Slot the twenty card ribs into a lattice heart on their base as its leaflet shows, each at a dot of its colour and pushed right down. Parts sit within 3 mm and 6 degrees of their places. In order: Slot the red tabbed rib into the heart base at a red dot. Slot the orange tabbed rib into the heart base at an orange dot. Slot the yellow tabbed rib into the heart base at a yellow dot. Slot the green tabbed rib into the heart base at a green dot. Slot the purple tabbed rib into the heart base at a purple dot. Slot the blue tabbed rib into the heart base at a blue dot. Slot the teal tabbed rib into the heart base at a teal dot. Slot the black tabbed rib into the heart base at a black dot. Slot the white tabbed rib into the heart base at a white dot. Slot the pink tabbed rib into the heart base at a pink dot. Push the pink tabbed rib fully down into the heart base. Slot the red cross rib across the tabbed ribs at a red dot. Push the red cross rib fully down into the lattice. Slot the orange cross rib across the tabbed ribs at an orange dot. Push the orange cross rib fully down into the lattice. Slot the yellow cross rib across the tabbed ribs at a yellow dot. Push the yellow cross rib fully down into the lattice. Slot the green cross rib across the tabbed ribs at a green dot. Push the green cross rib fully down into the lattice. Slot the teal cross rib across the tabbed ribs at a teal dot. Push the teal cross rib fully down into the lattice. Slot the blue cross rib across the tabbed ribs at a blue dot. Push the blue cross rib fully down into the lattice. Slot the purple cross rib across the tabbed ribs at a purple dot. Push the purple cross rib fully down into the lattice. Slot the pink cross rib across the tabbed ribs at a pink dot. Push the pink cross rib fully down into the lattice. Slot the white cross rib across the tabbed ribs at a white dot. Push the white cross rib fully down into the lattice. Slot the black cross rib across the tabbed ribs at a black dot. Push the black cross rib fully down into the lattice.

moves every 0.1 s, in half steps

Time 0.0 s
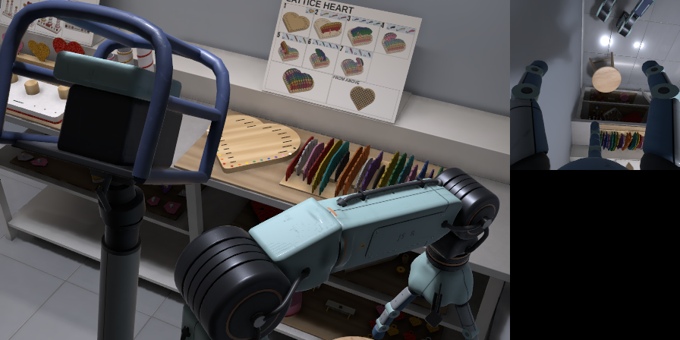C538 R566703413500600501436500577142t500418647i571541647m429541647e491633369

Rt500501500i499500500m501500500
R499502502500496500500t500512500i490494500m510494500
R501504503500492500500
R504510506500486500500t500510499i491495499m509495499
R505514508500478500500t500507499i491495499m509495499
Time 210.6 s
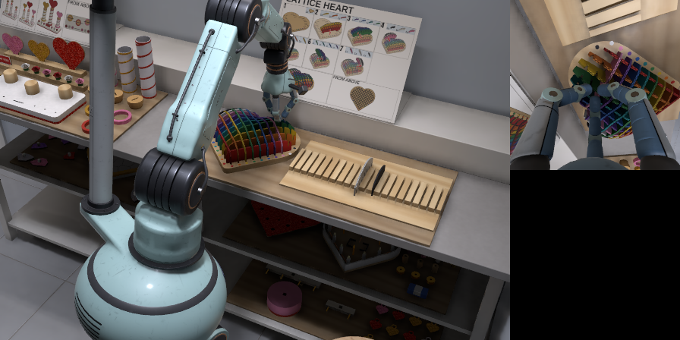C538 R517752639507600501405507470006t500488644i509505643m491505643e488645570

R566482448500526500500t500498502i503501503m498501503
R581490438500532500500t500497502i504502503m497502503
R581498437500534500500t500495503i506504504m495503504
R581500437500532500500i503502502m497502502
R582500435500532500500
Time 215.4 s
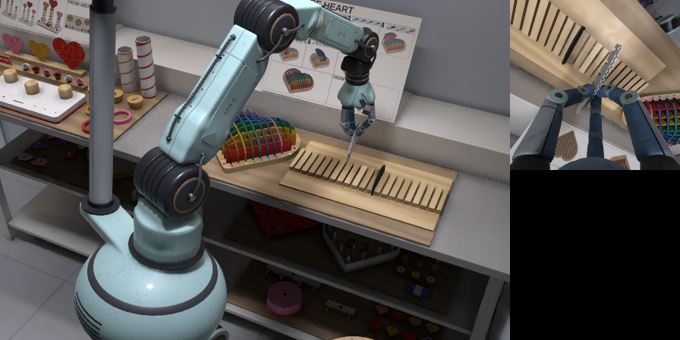C538 R563740605506600498405506531001t500490646i507505645m495505646e504640551

R418494570500466500500
R417500567500466500500
R420500566500466500500
R418500565500468500500
R417502567500468500500
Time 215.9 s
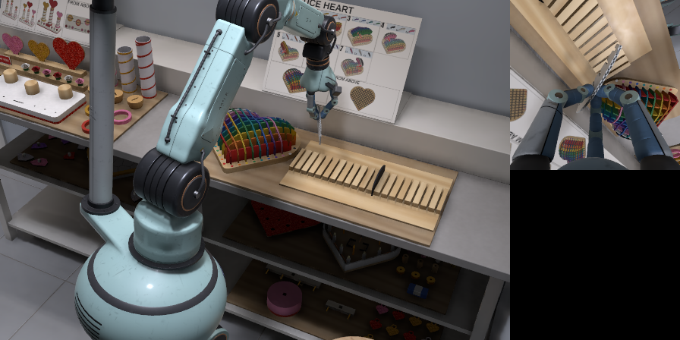C538 R540740624507600500400507500001t500490646i507505645m495505646e495639557

R419502568501466498500
R420500566503466499500
R423500563502468501500
R429502559500470500500
R448512542500478500500
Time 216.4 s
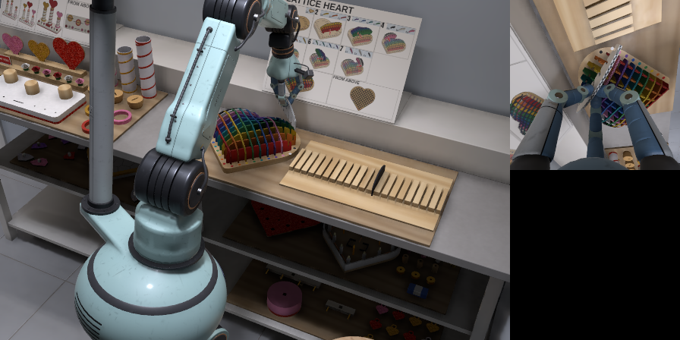C538 R520740640508600502404508472001t500490646i507505645m495505646e487640565

R473524522
R493526506
R500518500502500501500
R500510500
hold
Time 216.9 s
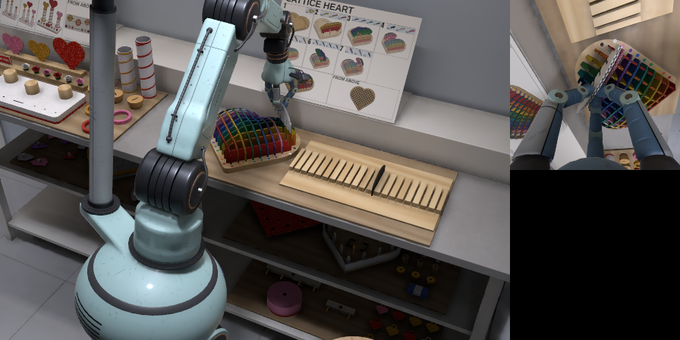C538 R517745643508600503406508468001t500490646i507505645m495505646e486643568

hold
hold
R500506500499500502500
R500514500499500504500
R502518501
R502520501
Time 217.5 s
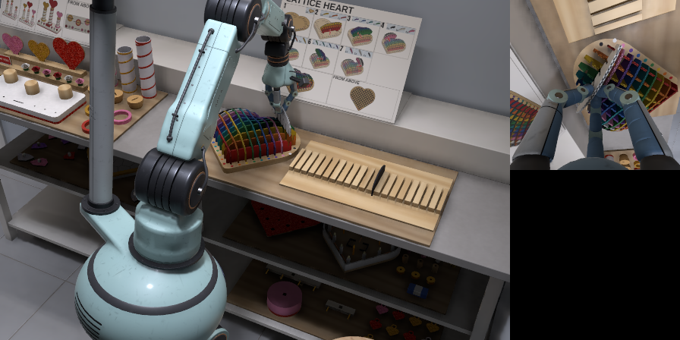C538 R517749643506600502405507468001t500490646i507505645m495505646e487644569

R500524500
R500530500
R500532500
R500530500
R500520500
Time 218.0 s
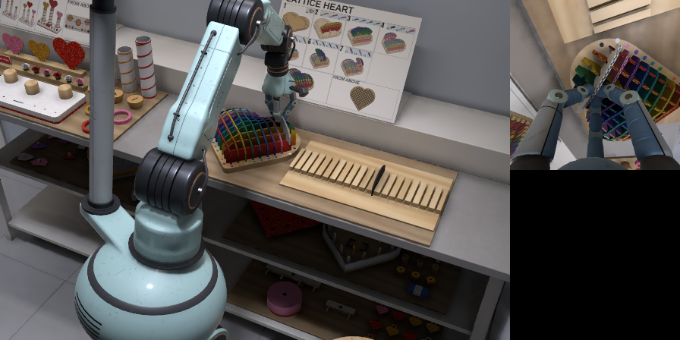C538 R517756643506600502406507468001t500490646i506505645m495505646e488647572

R500510500
R500504500
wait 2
Rt500506497i494496496m506496496
Rt500501500i499500500m501500500
Rt500498500i502501500m498501500
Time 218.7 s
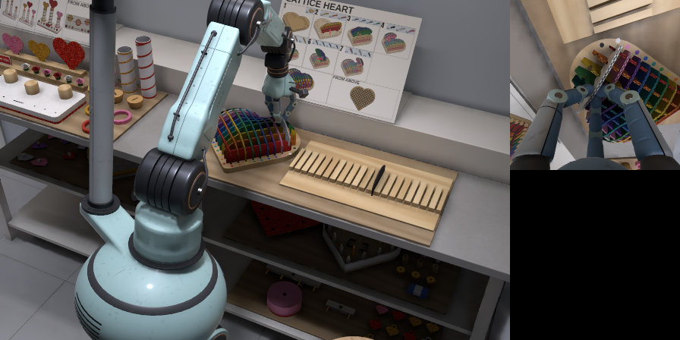C538 R517757643506600503406507468002t500489647i507505646m495505646e488648572

Rt500496500i503502500m496502500
Rt500492499i507504500m490505500
Rt500492499i507503500m488506501
Rt500496500i506503501m487507502
Rt500500501m495502501
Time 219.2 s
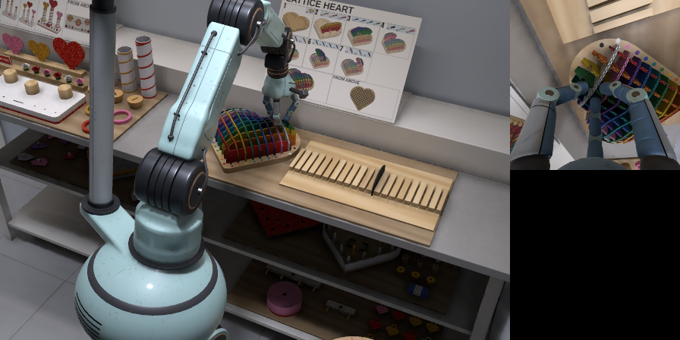C538 R517757643506600502406507468022t500480646i515509646m484510646e488648572

Rm500500501
R498498499t500501500
R498490499499500502500
R498476499m501499500
R507476503
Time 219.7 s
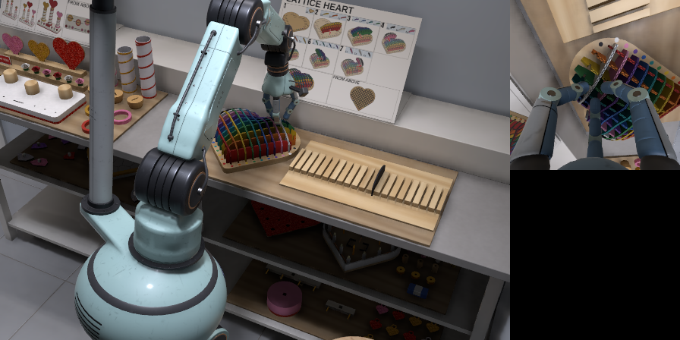C538 R516755643505600502405506468022t500481647i516510647m483510647e488647571

R519486507
R521500508
R509514504
R502522501
R500524500
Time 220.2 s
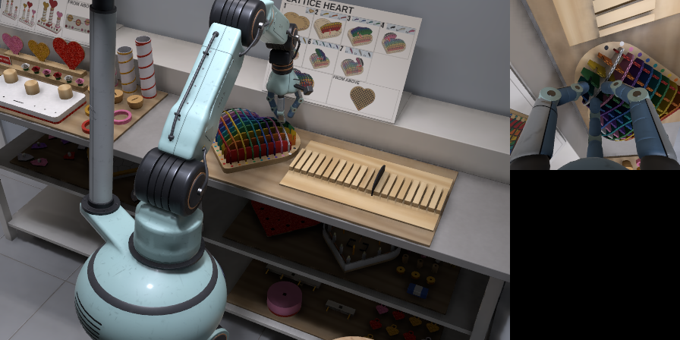C538 R520755644505600502405506468022t500481647i516510647m484510647e490649572

R500520500
R500514500
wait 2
R500510500
Rm499501501
hold
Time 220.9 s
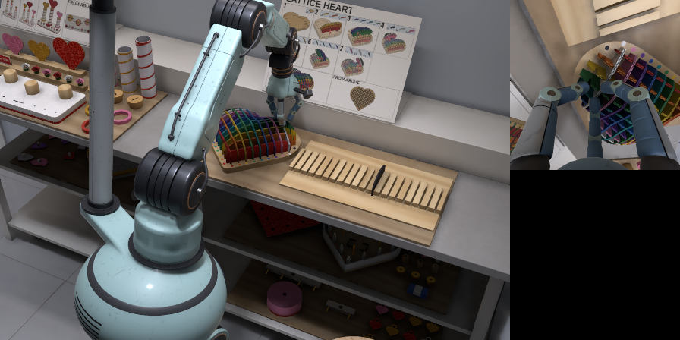C538 R520758644505600502405506468021t500481647i516509646m484509646e490650573

Rm499502501
Ri500501501
R501500498t500502499i499500500m501500500
R501486498t500506498i494497498m506497498
R516470487498504499500t500509496i489494494m511494494
R541464466500514500500t500510495i488493493m513493493
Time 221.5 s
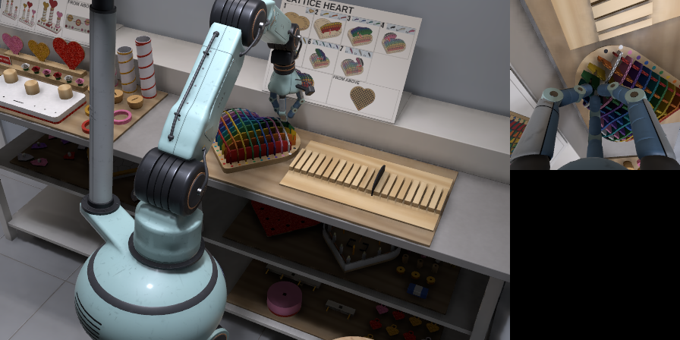C538 R521754643506600502405506469010t500487645i511506644m489506644e490648572

R562472449500524500500t500496502i504502502m496502502
R577486437500528500500t500497502i503502503m497502503
R580498434500528500500t500502500i497499500m502499500
R584500431498530499500t500497501i504502502m496502502
R584500431498532499500t500497502i504502502m496502502
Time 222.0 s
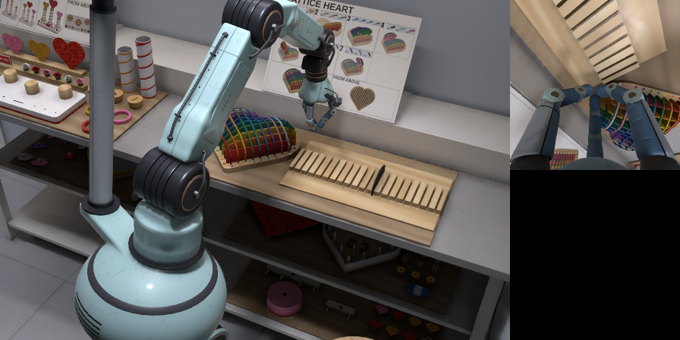C538 R544751624505600500400505497009t500486645i511506645m490506645e498644563

R584500431500532500500t500496502
R584500431500530500500i502501501
R581500432498528499500m499501501
R584502431498530499500
R584502431501532498500
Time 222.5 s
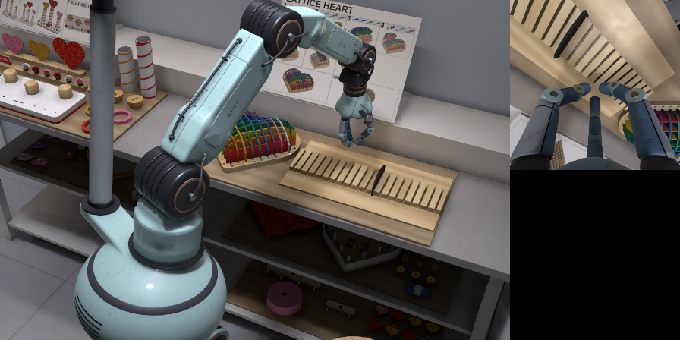C538 R567751605505600499404505526015t500484646i514508646m486508647e507645555

R580500434501530498500
R575500436498528499500
R559514452498522499500
R533532474501512498500
R512542490
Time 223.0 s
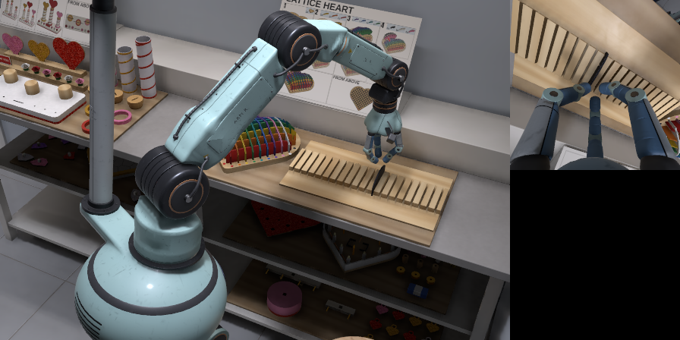C538 R582756593505600498411505544016t500484646i514508646m486508647e516650551

R503540499
R500532500498500499500
R498520499
R497510501
hold
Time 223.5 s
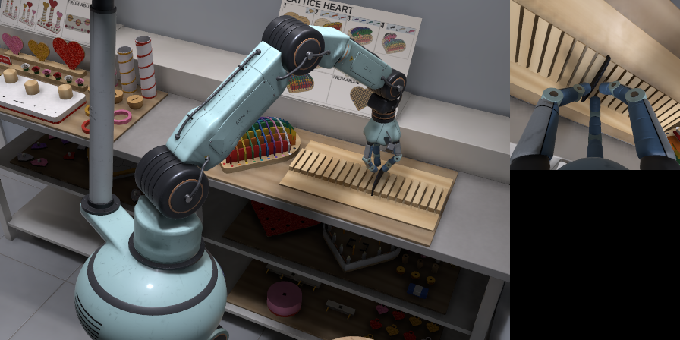C538 R582762593505600497411506544016t500484646i514508646m486508647e518653552

R500502500
hold
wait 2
R500508500
R502516501
R502520501
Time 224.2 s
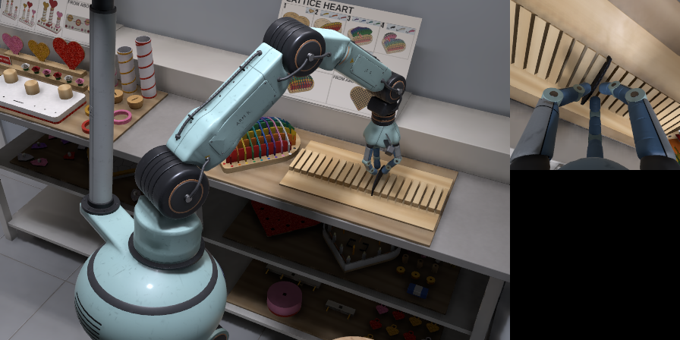C538 R582764593505600497411506544016t500484646i514508646m486508647e519655552

R500520500502498501500
R500516500
R500510500500500500500
hold
hold
hold
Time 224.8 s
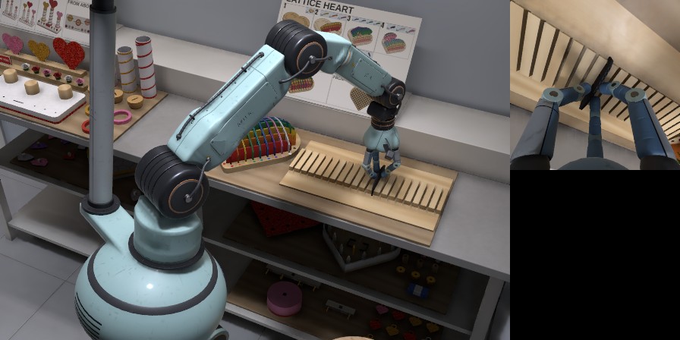C538 R582767593505600498410505544016t500484646i514508646m486508647e520656553

Rt500505500i496498500m505497500
hold
Rt500505500i496498500m505497499
Rt500501500i496498500m505497499
Ri496497500m501499500
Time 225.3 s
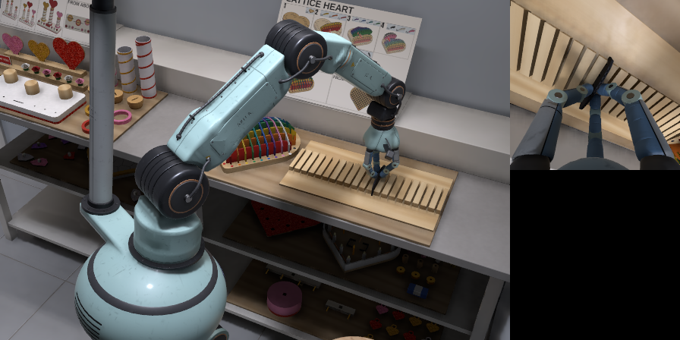C538 R582767593505600498410505544007t500488647i510506647m491506647e520656553

Ri496497500
Rt500500499i495497499
Rt500504498i497498498m504497498
Rt500508497i492495495m509494495
Rt500512494i488492491m514492491
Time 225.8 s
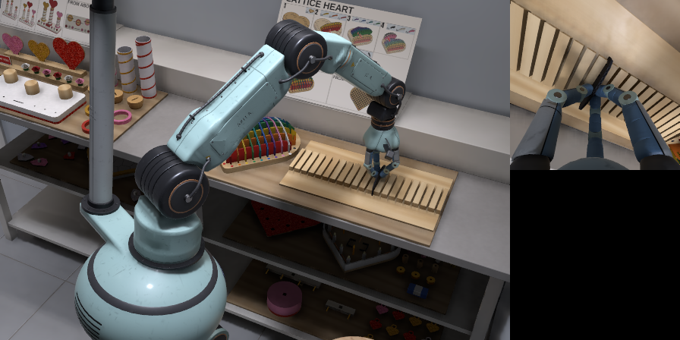C538 R582767593505600498410505544001t500489647i505505646m494504646e520656553

R500494500t500512494i487492491m514492491
R500480500t500512494i489492492m511492492
R500460500m512492492
R500438500
R494418504500498500500
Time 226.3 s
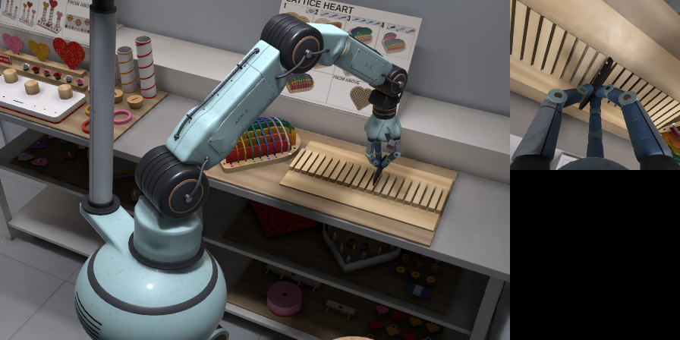C538 R582756593505600498410505544000t500489646i505504646m494504646e518652551

R484410513500494500500
R465428532500486500500
R442460551498478499500
R427486562498474499500
R421496569500472500500
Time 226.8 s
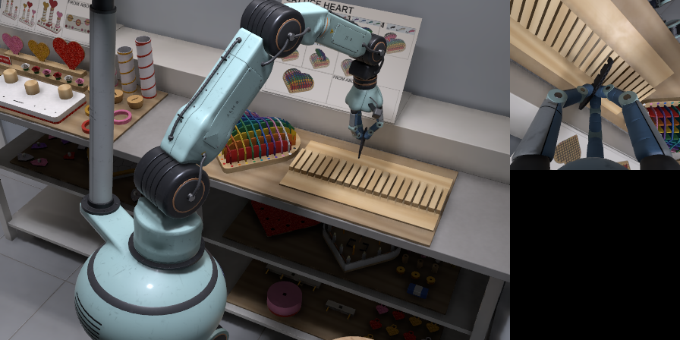C538 R568743605506600498404507527000t500489646i505504646m494504646e508643552

R421498569500470500500
R423500567500470500500
R423502567500470500500
R422500567500470500500
R422500567500472500500
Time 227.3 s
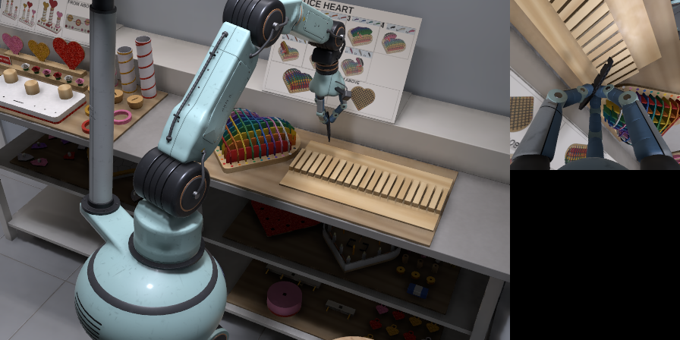C538 R546743623508600500400508499000t500489646i505504646m494504646e498642559

R423500567502472501500
R423500569502470501500
R424500566500470500500
R427506562500472500500
R440516552502478501500
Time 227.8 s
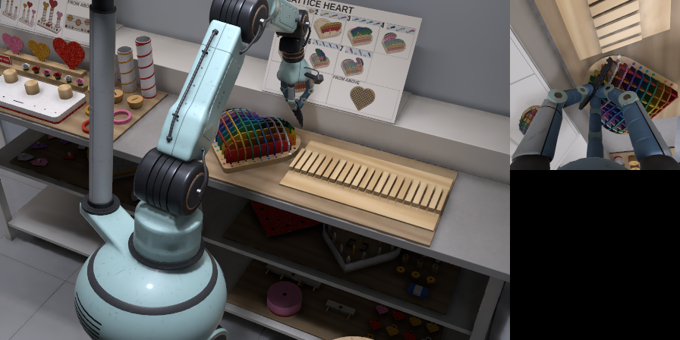C538 R526744641508600502404508472000t500489646i505504646m494504646e491644567

R459526536502484501500
R482530515
R497528503
R500518500
R501510498
